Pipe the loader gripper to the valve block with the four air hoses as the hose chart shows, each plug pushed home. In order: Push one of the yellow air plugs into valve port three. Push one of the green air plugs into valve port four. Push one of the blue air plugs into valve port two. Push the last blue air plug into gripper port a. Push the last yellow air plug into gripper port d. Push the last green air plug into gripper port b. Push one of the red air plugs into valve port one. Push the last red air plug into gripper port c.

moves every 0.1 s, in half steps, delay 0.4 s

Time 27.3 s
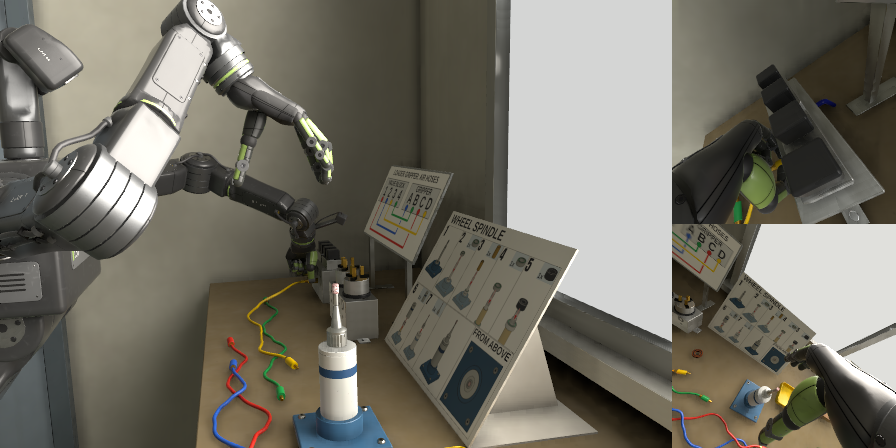C508 R477511446500600500598500520096t515488623i521606624m504606625r487607622l472604602e439512385 L477595615511599495523493403001t514465606i518442609m506455563r490457556l478458551e407518606

L496494499m500500506r500500504l500501503
L494474498t502498500i500501500m500499504r500500503l500500502
L490456498500498500500r500500502l500500502
L483454496502486501500r500500502
L476466493503474500500m500500501r500500502
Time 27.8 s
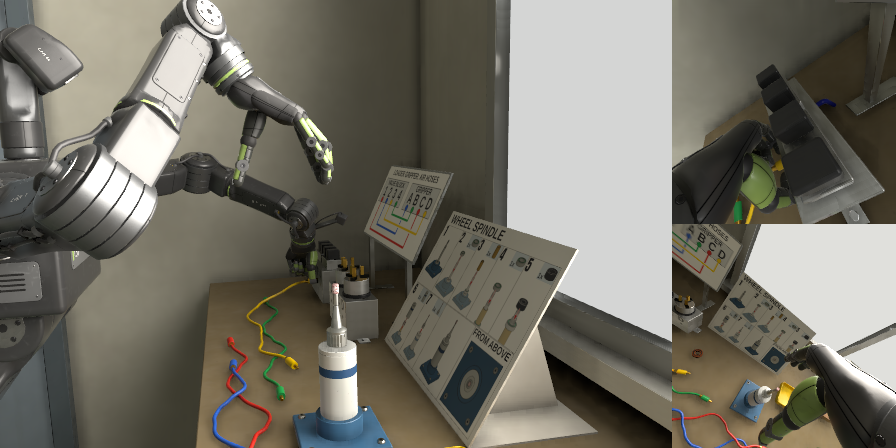C508 R477511446500600500598500520096t515488623i521606624m504606625r487607622l472604602e439512385 L477595614511599495523493403015t516475607i517433608m506457570r490460560l478460554e407518606

L473480490503468500500r500500502l501500502
L470488491504464501500
L471494489504462501500
L470498486504464501500
L470502486504464501500
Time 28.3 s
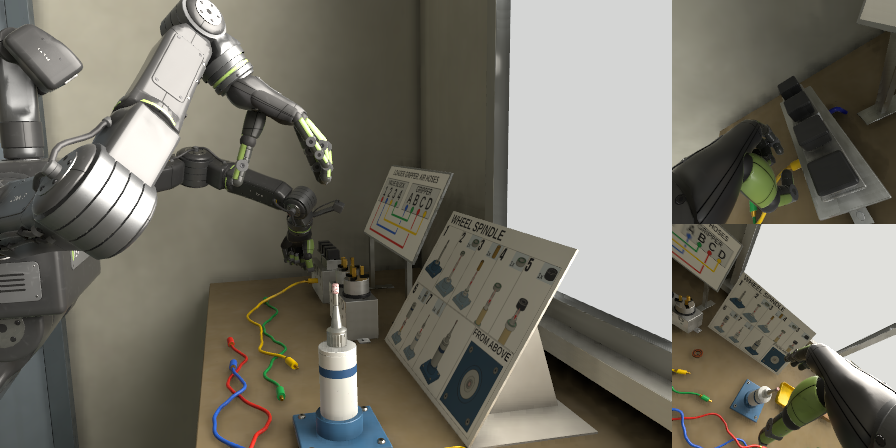C508 R477511446500600500598500520096t515488623i521606624m504606625r487607622l472604602e439512385 L474587614511599497533494406013t517473607i517433608m506456574r490459564l478460558e405514607

L469502485504464501500
L469502488503464500500
L469502488503464500500
L469504488504464501500e506500495
L470504486504464501500e506500495
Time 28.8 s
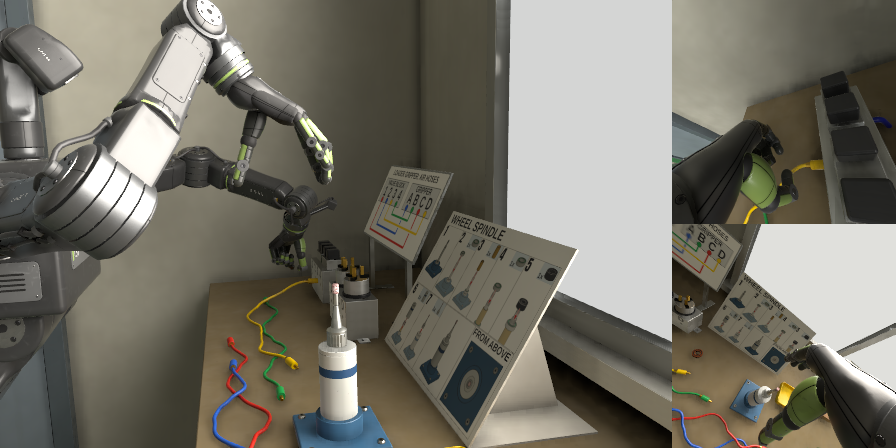C508 R477511446500600500598500520096t515488623i521606624m504606625r487607622l472604602e439512385 L466586611511599505562497422013t518473607i517433608m506456574r490459566l479460559e407514606

L472502485504464501500e505506496
L470504486504462501500
L470502486503464500500e500502500
L472504488504464498500e501494498
L474508489506464499500e505498496
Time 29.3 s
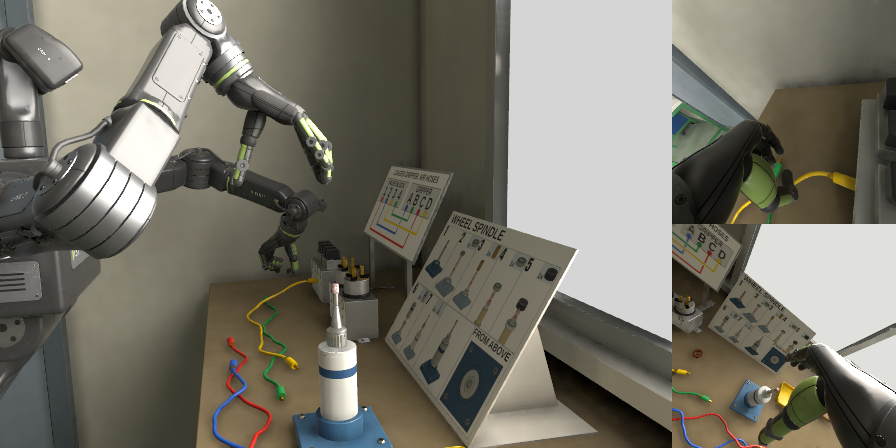C508 R477511446500600500598500520096t515488623i521606624m504606625r487607622l472604602e439512385 L459587608508599513585500447013t518473607i517433608m506456574r490459566l479460559e408515605

L478514489504464501500
L481518492503464500500
L483522493503464500500
L485526494503464500500
L486526492503466500500
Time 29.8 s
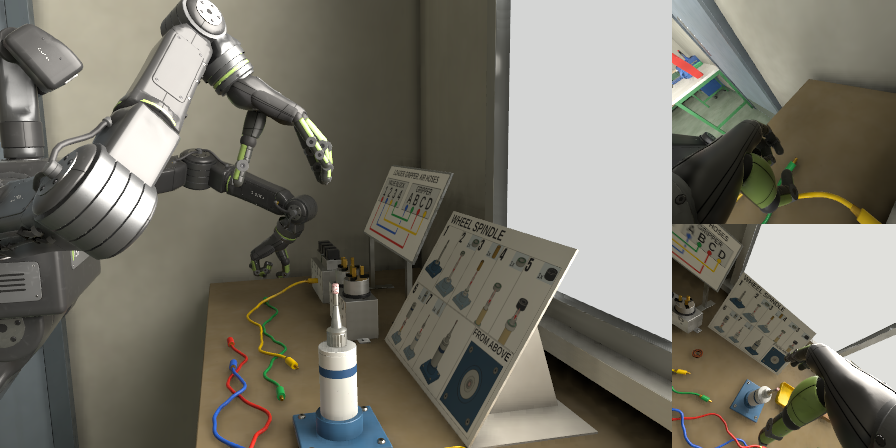C508 R477511446500600500598500520096t515488623i521606624m504606625r487607622l472604602e439512385 L451589605503598520598501479013t518473607i517433608m506456574r490459566l479460559e408515605

L489520495503472500500
L492512497503480500500
L494506498500488500500
hold
hold
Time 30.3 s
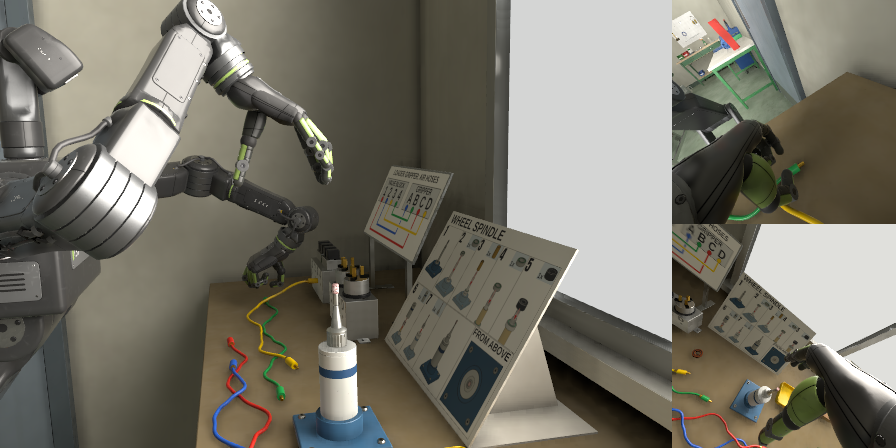C508 R477511446500600500598500520096t515488623i521606624m504606625r487607622l472604602e439512385 L447595603496597523599501513013t518473607i517433608m506456574r490459566l479460559e408520606

hold
L504504498501500498500
L510510497
L512516496
L511520498
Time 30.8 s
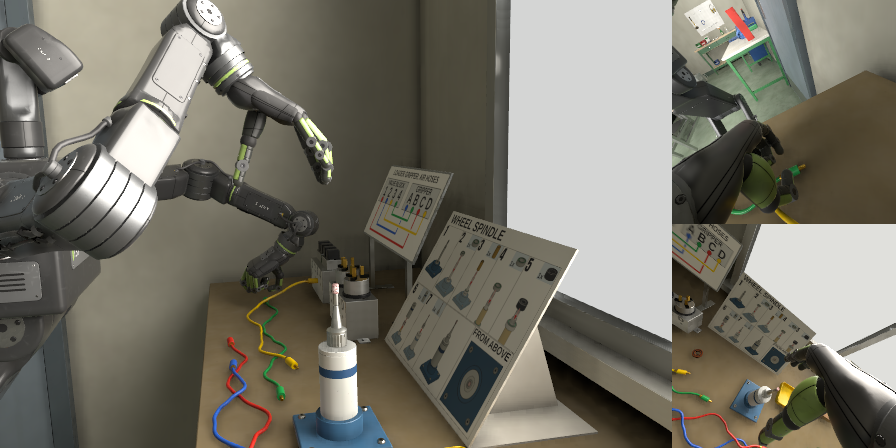C508 R477511446500600500598500520096t515488623i521606624m504606625r487607622l472604602e439512385 L446597602494597523597501523013t518473607i517433608m506456574r490459566l479460559e408522606

L506520499
L500516500500500497500
hold
hold
L498498499
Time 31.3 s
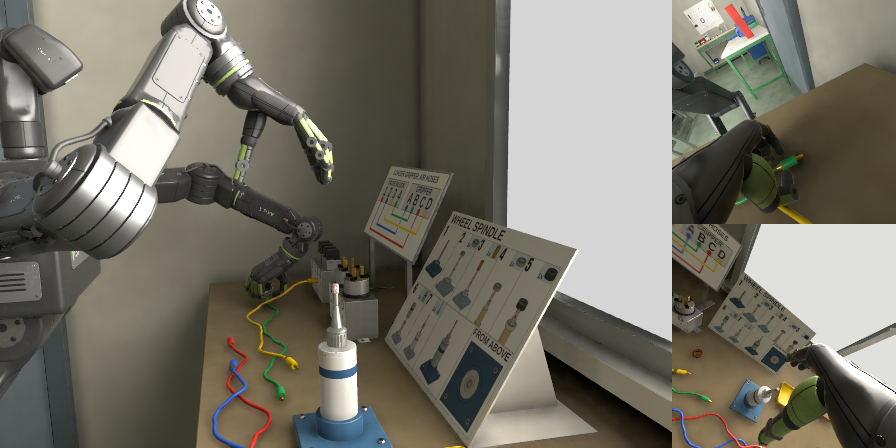C508 R478511446500600500598500520096t515488623i521606624m504606625r487607622l472604602e439512385 L449602602494597524597500523013t518473607i517433608m506456574r490459566l479460559e411524603

hold
hold
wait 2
L497502500
L497504500
L498506499
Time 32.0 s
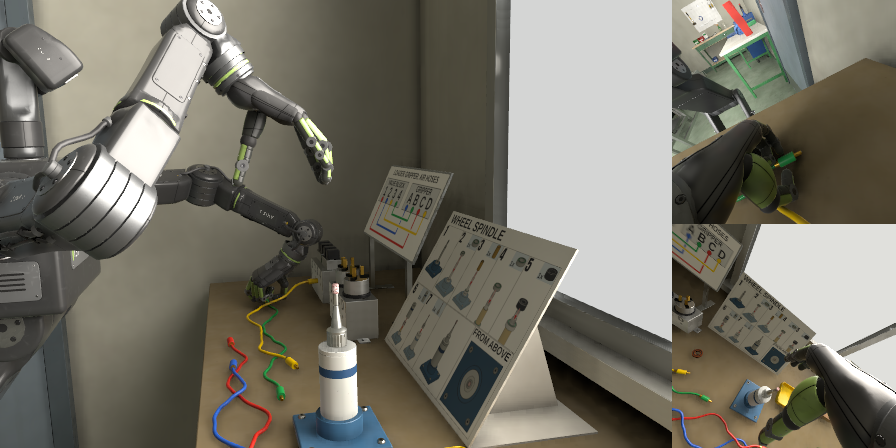C508 R478511446500600500598500520096t515488623i521606624m504606625r487607622l472604602e439512385 L449603602495597523597499523013t518473607i517433608m506456574r490459566l479460559e411525603

L498506499
L498506499
L497504500
L497498500
Lt499500500
hold
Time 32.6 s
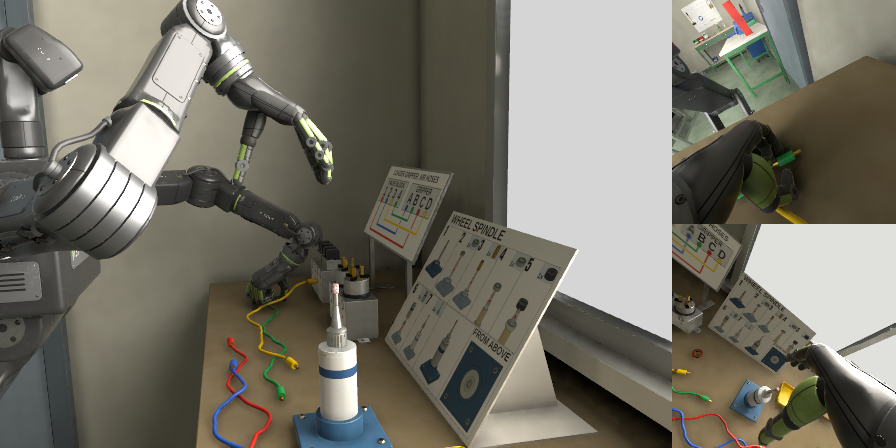C508 R477511446500600500598500520096t515488623i521606624m504606625r487607622l472604602e439512385 L449605602495597523597499523013t518473607i517433608m506456574r490459566l479460559e411526603

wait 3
Lt500497500i500502500
Lt500495500i500505500
hold
Li501505500
Li501505500
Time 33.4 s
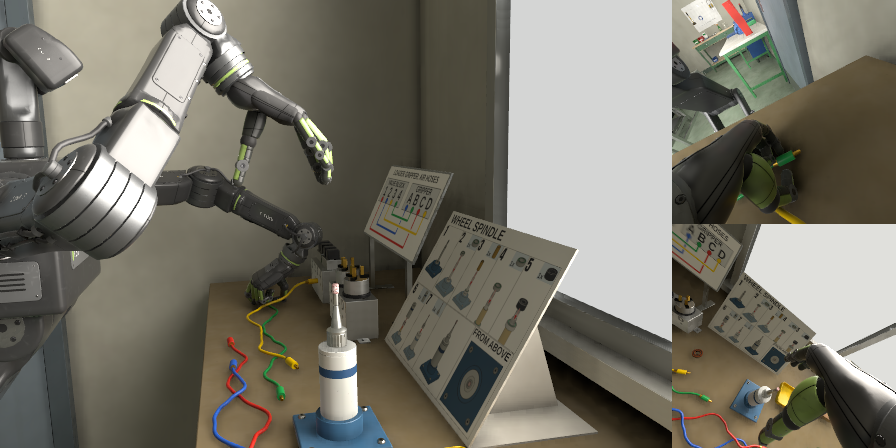C508 R477511446500600500598500520096t515488623i521606624m504606625r487607622l472604602e439512385 L449605602495597523597499523013t517473606i517434608m506456574r490459566l479460559e411526603

Lt501498500i501505500
Lt500498500i500505500
Lt500499499i500503499
Lt501493497i501507496m500500497r500500498l500500498
Lt501488494i502511493r500500497
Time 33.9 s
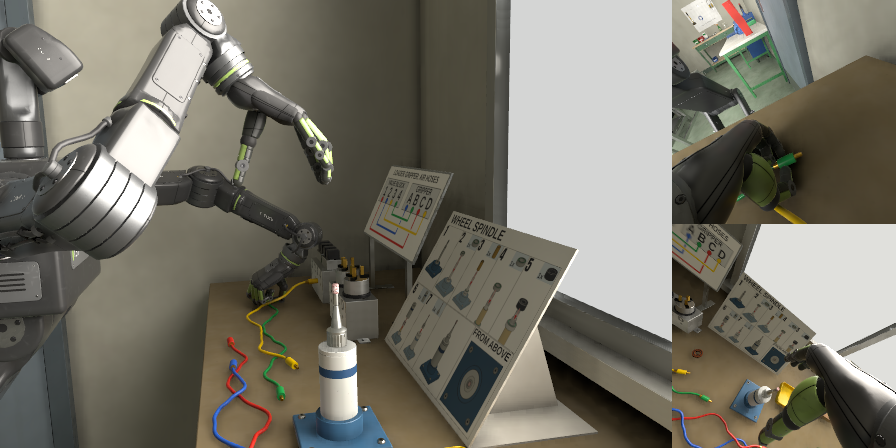C508 R477511446500600500598500520096t515488623i521606624m504606625r487607622l472604602e439512385 L449605602495597523597499523004t517468607i518441608m507456574r490459566l479460559e411526603

Li503512493m500500497l501500497
L500482500500502500500t501488494m500500497r500500497
L500462500502504501500m500500497r500500497l501500498
L506454499502516501500i495509495m500500497l500500498
L513458499500528503500t503491496i493507496m500500497r500500497l500500498
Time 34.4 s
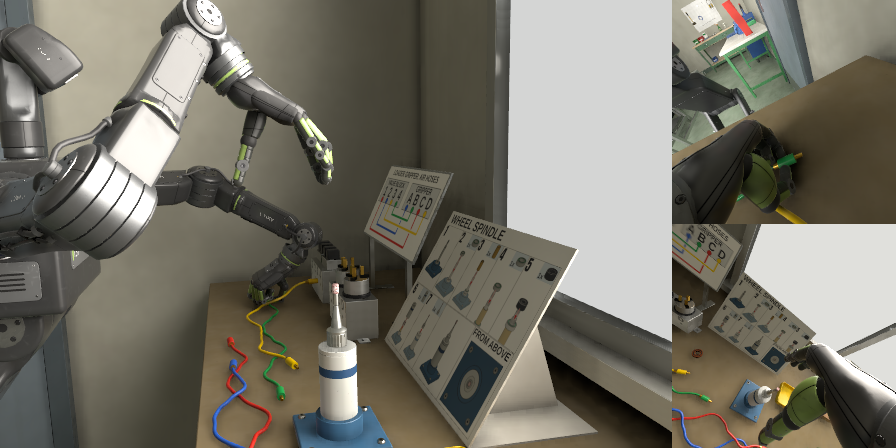C508 R478511446500600500598500520096t515488623i521606624m504606625r487607622l472604602e439512385 L449605602495597523597499523002t517466606i518443607m507456571r490459564l479460558e411526603

L517462500501536506500i495508496m500500497l500500498
L518464503502538504500t503492496m500500497r500499497l500499498
L518466503500538503500m500500497l500499498
L516468502500538503500r500499498l500499498
L516474502502538504500m500499498
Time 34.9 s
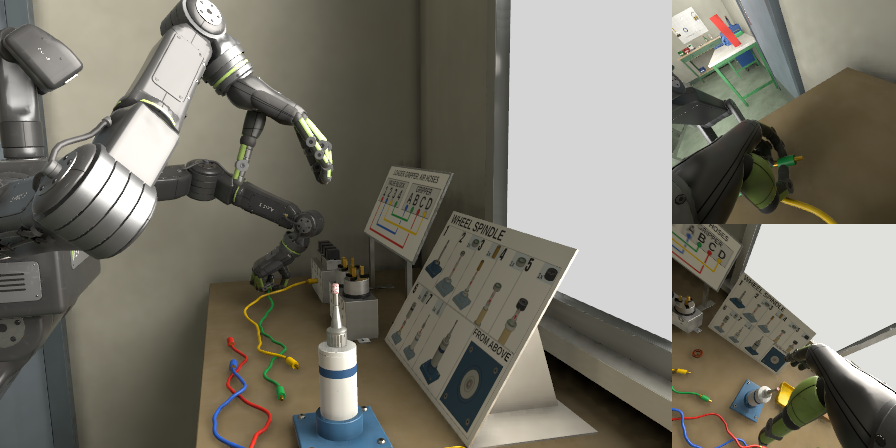C508 R477511446500600500598500520096t515488623i521606624m504606625r487607622l472604602e439512385 L451596602497597524600501508001t516465606i519443608m507456567r490460560l479460554e411522603

L514484500502538504500r499499499l500499499
L512492501502538504500
L512494501500538503500
L512496501500536503500r500499499
L509496501502536504500
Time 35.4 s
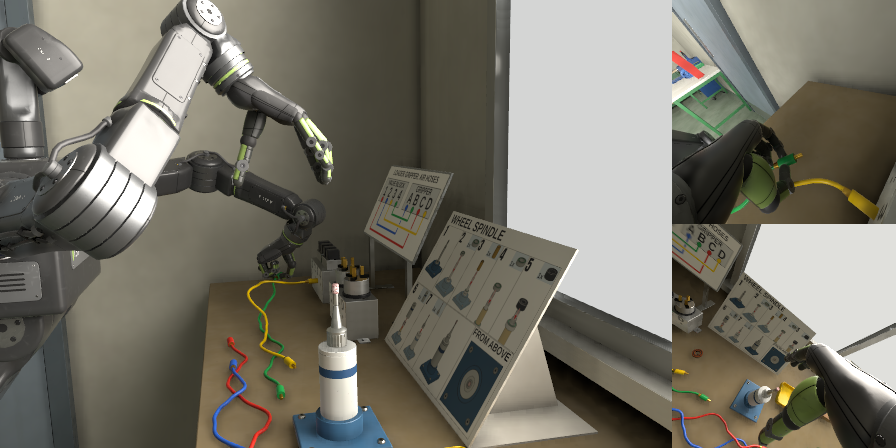C508 R477511446500600500598500520096t515488623i521606624m504606625r487607622l472604602e439512385 L456589603503597525596504472001t517466606i519443609m507456563r491459557l479459551e413517601

L510498500502538504500
L510496500500538503500
L512496501500538503500
L510496502500538503500e497484500
L510498502500538503500
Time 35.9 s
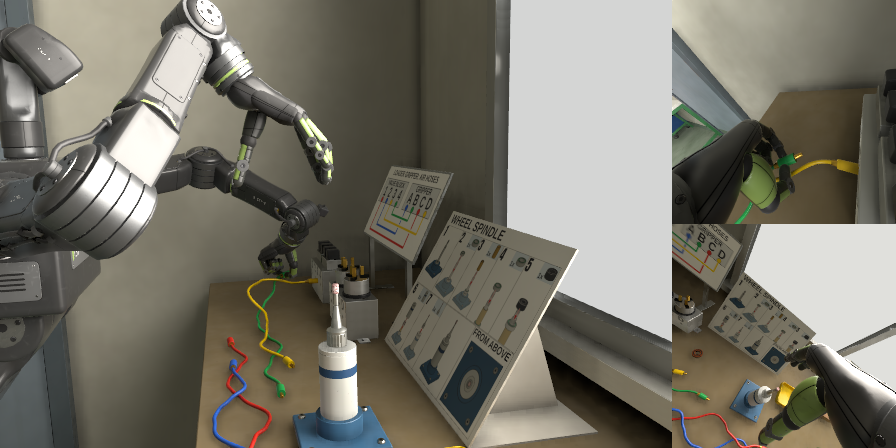C508 R477511446500600500598500520096t515488623i521606624m504606625r487607622l472604602e439512385 L460588603508597524580508441002t517466606i519443609m507455563r490457556l478458551e413514600

L512496501500538503500
L510498500500538503500
L509496501500536503500
L513506502500532503500
L520518499500528503500
